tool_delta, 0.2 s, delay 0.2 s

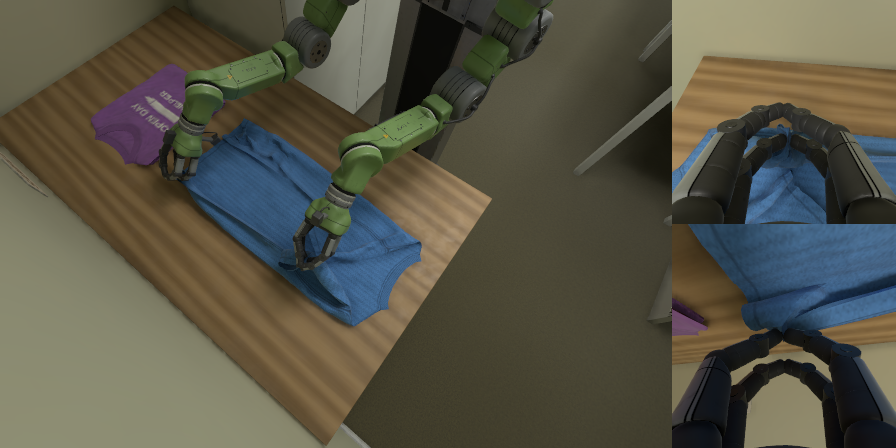R -424 770 492, -52 76 -39, 60 0 -80, 0, tips 18 -8 144, 18 7 143, -18 5 143, -18 -5 143. L -56 709 233, -44 63 -64, -83 0 56, 0, tips 18 3 147, 18 -6 148, -18 -2 146, -18 13 145. Base. Camera 1576, 1 91 41, 100 -1 0

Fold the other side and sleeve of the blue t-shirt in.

R510497496502493503500t500524486i500466477m500468478r500531478 L478498486505509497500t500468477i500545464m500539468r500459473 B500500500
